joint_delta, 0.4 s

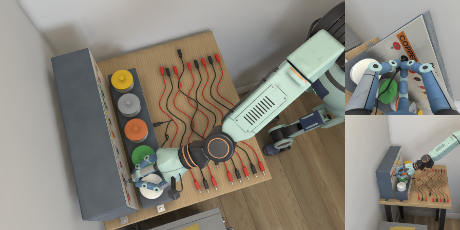R joints -23 39 76 71 -19 -5, 752 249 196, 88 7 -46, 30 -84 45, 2, tips 0 -12 145, 3 1 141, -8 9 145. Torso joints 229. Camera 668 385 1026, -6 -33 -94, -97 22 -2

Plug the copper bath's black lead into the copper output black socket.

R503518473502503494503t500518490i486493490m520484485
